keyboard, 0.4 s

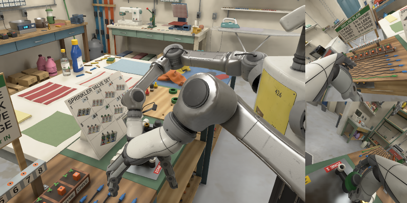R -57 663 820, 0 100 0, -1 0 -100, 54, tips 13 15 134, 27 85 136, 7 86 136, -11 47 60. L -14 388 382, 0 100 0, 100 0 4, 104, tips 9 10 133, 25 -112 135, 7 -113 135, -11 -113 131. Base. Camera 1567, 0 46 89, 100 -1 0

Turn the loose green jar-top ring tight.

R> f1 q40 z14 thumb -1 -8 -1 index 0 6 0 middle 0 9 0 ring 0 -1 5
